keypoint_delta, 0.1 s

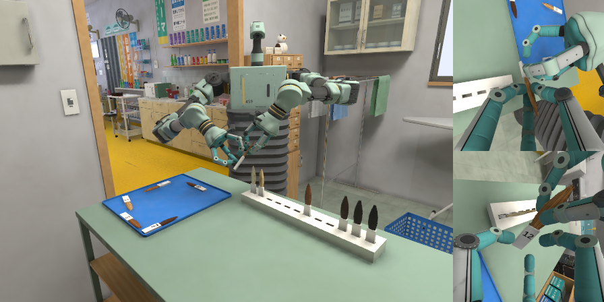R 25 324 937, 63 64 -44, -9 -50 -86, 40, tips 0 -32 133, 22 14 132, -21 14 131. L 73 290 954, -57 82 6, -75 -55 38, 5, tips 0 12 147, 7 -6 147, -8 -5 146. Base. Camera 487, -1 29 96, 100 3 0

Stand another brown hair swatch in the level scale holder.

R467493517485517512496512504t500501500i504501501m495501501 L504488496522517495514507491t500491496i493509495m506506496 B500500500
